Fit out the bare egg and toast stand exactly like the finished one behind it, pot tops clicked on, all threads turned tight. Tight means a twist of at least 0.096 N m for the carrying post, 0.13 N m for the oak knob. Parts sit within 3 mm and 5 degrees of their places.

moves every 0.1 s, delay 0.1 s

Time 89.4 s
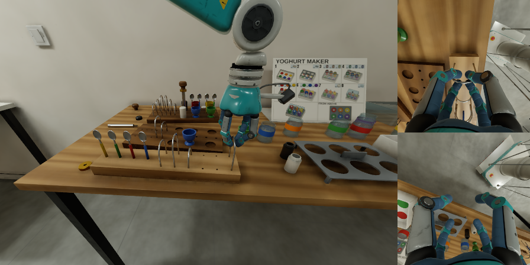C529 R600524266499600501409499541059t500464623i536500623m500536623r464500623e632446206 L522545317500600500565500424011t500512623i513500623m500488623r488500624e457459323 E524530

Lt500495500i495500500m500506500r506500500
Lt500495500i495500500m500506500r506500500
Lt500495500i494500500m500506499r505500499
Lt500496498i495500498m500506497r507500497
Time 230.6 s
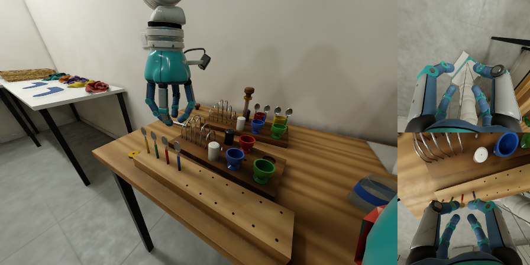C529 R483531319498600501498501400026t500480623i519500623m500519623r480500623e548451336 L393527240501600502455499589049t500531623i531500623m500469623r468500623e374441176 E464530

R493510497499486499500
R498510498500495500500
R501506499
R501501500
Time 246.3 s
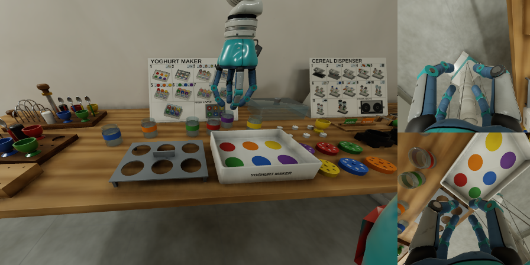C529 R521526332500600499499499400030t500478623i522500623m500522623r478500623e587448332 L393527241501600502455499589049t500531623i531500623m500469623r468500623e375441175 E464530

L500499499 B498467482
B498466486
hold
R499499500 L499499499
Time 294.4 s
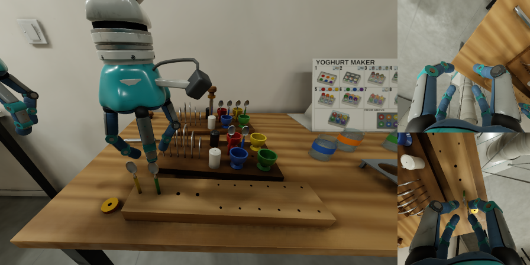C529 R480534296500600500409500459027t500480623i520500623m500520623r480500623e549461294 L421527300502600501516499599049t500531623i531500623m500469623r468500623e368441259 E500530

hold
hold
R499505499
R499512499500501500500
R499518498
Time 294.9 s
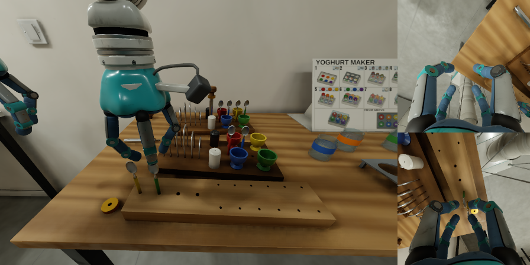C529 R480536296500600500409500459027t500480623i520500623m500520623r480500623e549462294 L421527300502600501516499599049t500531623i531500623m500469623r468500623e368441259 E500530

R500522499
R500525499
R500525499
R500520499e497511499
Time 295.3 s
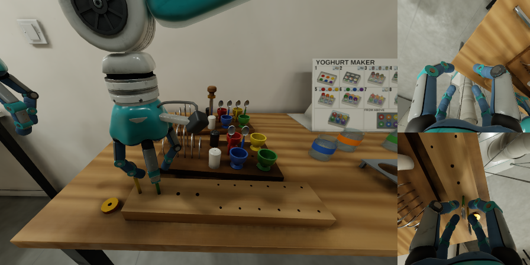C529 R480547296500600500408500460027t500480623i520500623m500520623r480500623e548468294 L421527300502600501516499599049t500531623i531500623m500469623r468500623e368441259 E500530

R500514500e497506499
hold
R500501499
hold
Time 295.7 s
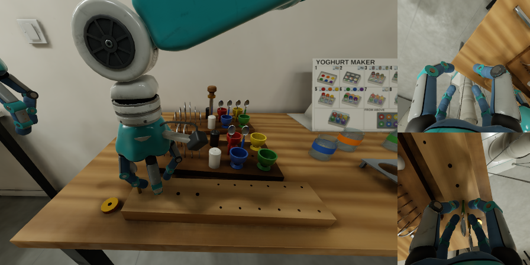C529 R480552296500600500408500460027t500480623i520500623m500520623r480500623e546472294 L421526300502600501516499599049t500531623i531500623m500469623r468500623e368441259 E500530

R500499499t500505500i495500500m500494500r505500500
hold
Rt500505500i495500500r505500500
Rt500505500i495500500m500494500r505500500
Rt500505500i495500500m500494500r505500500
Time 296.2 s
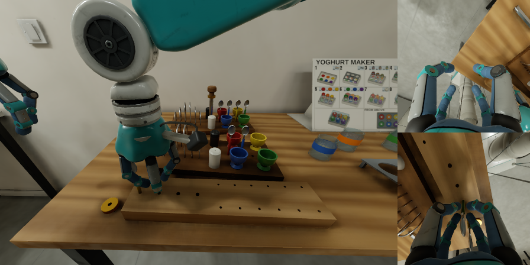C529 R480552296500600500408500460017t500485623i516500623m500515624r484500623e546472294 L421526300502600501516499599049t500531623i531500623m500469623r468500623e368441259 E500530

Rt500505500i495500500m500494500r505500500
Rt500505500i494500500m500494499r505500500
Rt500505500i494500500m500494499r505500500
Rt500505500i494500500m500494500r506500500
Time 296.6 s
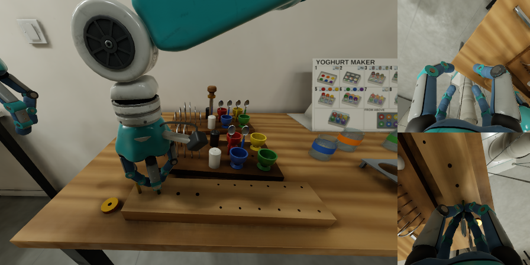C529 R480552296500600500408500460005t500490623i510500624m500509624r489500623e546472294 L421526300502600501516499599049t500531623i531500623m500469623r468500623e368441259 E500530

Rt500500499i494500499m500499499r506500499
Rt500504498i495500497m500494497r505500497
Rt500508495i490500493m500489492r510500493
Rt500512494i485500490m500484490r515500490
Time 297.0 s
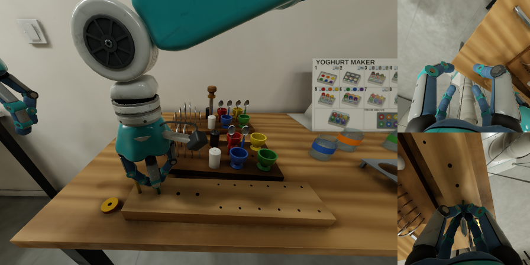C529 R480552296500600500408500460004t500491624i508500624m500508624r491500624e546472294 L421526300502600501516499599049t500531623i531500623m500469623r468500623e368441259 E500530

Rm500484490r516500490
Rt500511494r515500491
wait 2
R500493499
R500487499
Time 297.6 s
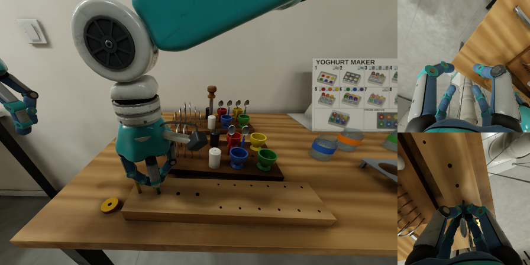C529 R480552296500600500408500460001t500493623i507500623m500507623r492500623e546471294 L421526300502600501516499599049t500531623i531500623m500469623r468500623e368441259 E500530

R500481500
R501478500
R504477501
R509479503
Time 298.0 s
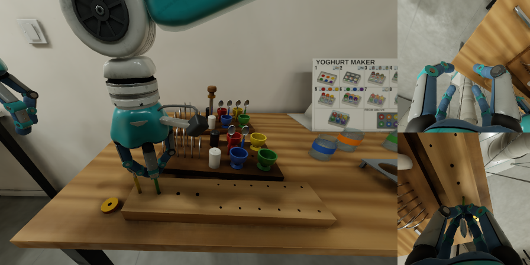C529 R480545296500600500408500460001t500493623i507500623m500507623r492500623e547468294 L421526300502600501516499599049t500531623i531500623m500469623r468500623e368441259 E500530

R521481509
R534483515500501500500e533485505
R543486519
R547488521500501500500
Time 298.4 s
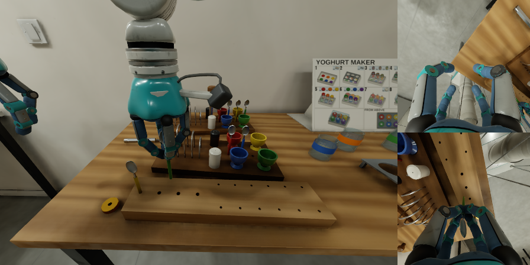C529 R489537300500600500408500461001t500493623i507500623m500507623r492500623e557462296 L421526300502600501516499599049t500531623i531500623m500469623r468500623e368441259 E500530

R548490521500502500500
R549491522
R549491522500501499500e542491494
R548491521
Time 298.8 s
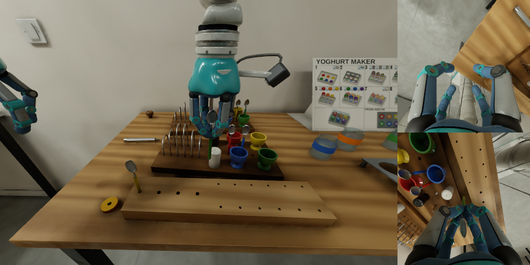C529 R512532310500600500407500463001t500493623i507500623m500507623r492500623e582457295 L421526300502600501516499599049t500531623i531500623m500469623r468500623e368441259 E500530

R548492521500501499500
R549493521499502500500
R549494522500502500500
R547497521
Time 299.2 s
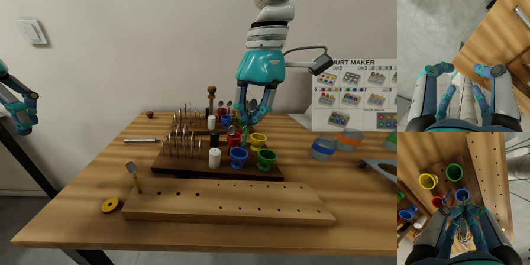C529 R531530318500600500407500464001t500493623i507500623m500507623r492500623e594457291 L421527300502600501516499599049t500531623i531500623m500469623r468500623e368441259 E500530

R540502518500501499500e522501490
R531508513e515503493
R517515508e506507498
R507521502
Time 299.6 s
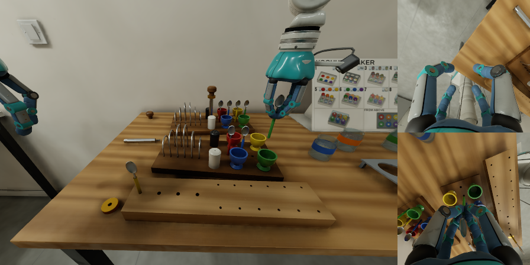C529 R548532326500600499406500466001t500493623i507500623m500507623r492500623e605458287 L421527300502600501516499599049t500531623i531500623m500469623r468500623e368441259 E500530

R501524500
R499524499
R499520499
R500514499
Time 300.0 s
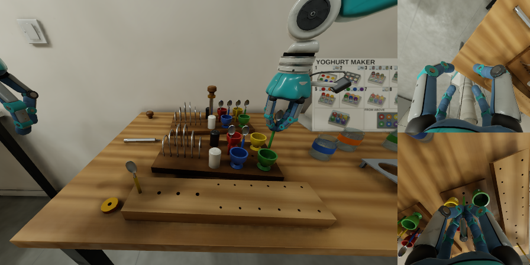C529 R550542326501600499406500466001t500493623i507500623m500507623r492500623e605463288 L421526300502600501516499599049t500531623i531500623m500469623r468500623e368441259 E500530

R500507499t500511493i487500492m499485491
hold
hold
hold
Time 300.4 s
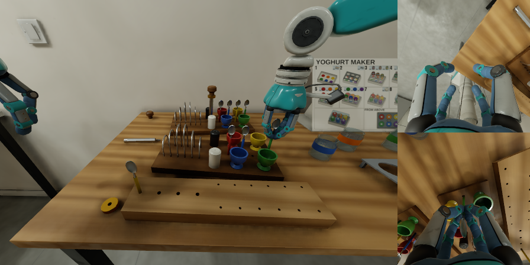C529 R550546326501600500406501466001t500493623i507500623m500507623r492500623e604466288 L421526300502600501516499599049t500531623i531500623m500469623r468500623e368441259 E500530

Rm499485491
Rm499485491
Rm499485491
Rm499485491
R500499499500501500500m499485491
R500499500501503500500m499485491
R500499500501506501500m498485491
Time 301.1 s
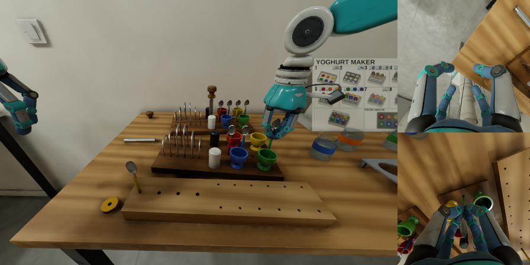C529 R550546326501600500406501467001t500493623i507500623m500507623r492500623e604465288 L421526300502600501516499599049t500531623i531500623m500469623r468500623e368441259 E500530

R500500499500507501500m498485491
R500500499500507501500m498485491
R499501500m498485491
R500501500500502500500m498485491
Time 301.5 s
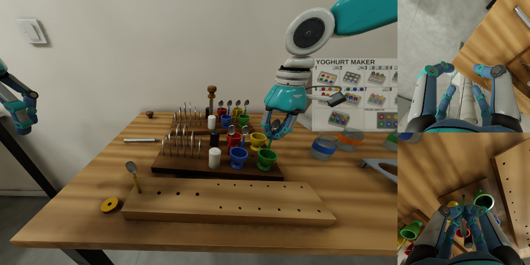C529 R550547327499600500403500476001t500493623i507500623m500507623r492500623e605466288 L421526300502600501516499599049t500531623i531500623m500469623r468500623e368441259 E500530

R500501499m498485491
R500501499m498485491
R500502499m498485491
R500502499m498485491
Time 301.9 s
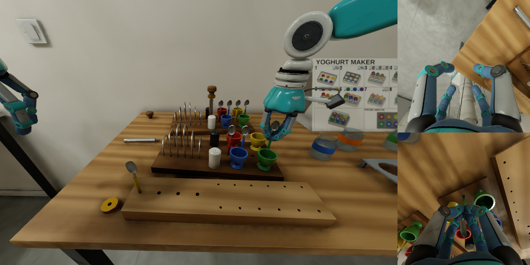C529 R550548327500600500403500477001t500493623i507500623m500507623r492500623e604467288 L421526300502600501516499599049t500531623i531500623m500469623r468500623e368441259 E500530

R500502499m498485491
R500502500m498485491
R500503500i488500493m498485491
R500503499t499511494m498485491
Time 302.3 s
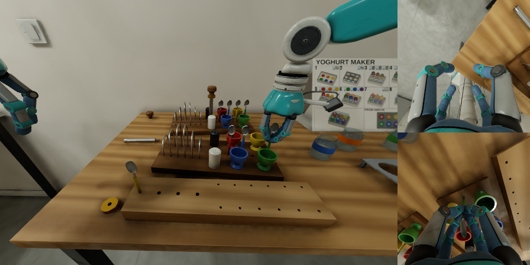C529 R550550327500600500403500477001t500493623i507500623m500507623r492500623e604468288 L421526300502600501516499599049t500531623i531500623m500469623r468500623e368441259 E500530

R500504499t499511494m498485491
R500504499t499511494m498485491
R500504499m498485491
R500503499t499511493m498485491
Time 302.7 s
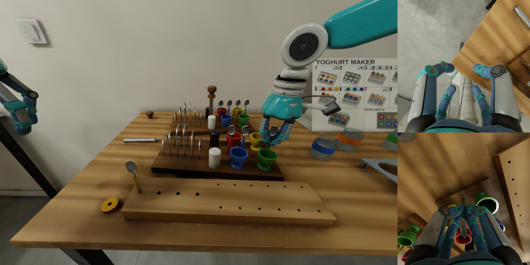C529 R550552327500600500403500477001t500493623i507500623m500507623r492500623e604469288 L421526300502600501516499599049t500531623i531500623m500469623r468500623e368441259 E500530

Rt499511493m498485491
R500500499t499511493m498485491r515500491
Rt499511494m498485491
Rt499511494m498485491
Rt499508496i491500495m498488494r512500494
Rt500503498i497500498m499496498r504500498
Rt500499500i501500500m500501500r499500500
Rt500498500i502500500m500502500r498500500
Rt500497500i503500500m500503500r497500500
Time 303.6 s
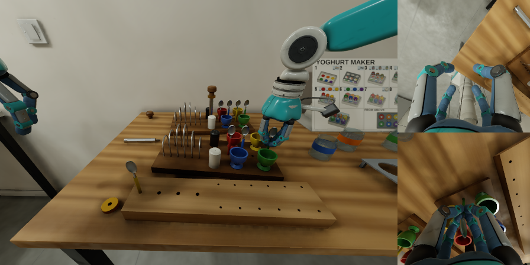C529 R550552327500600500403500477003t500492623i508500623m500508623r491500623e604470289 L421526300502600501516499599049t500531623i531500623m500469623r468500623e368441259 E500530

Rt500496500i504500500m500504500r496500500
Rt500491500i510500500m500510500r491500500
Rm500508500r493500500
hold
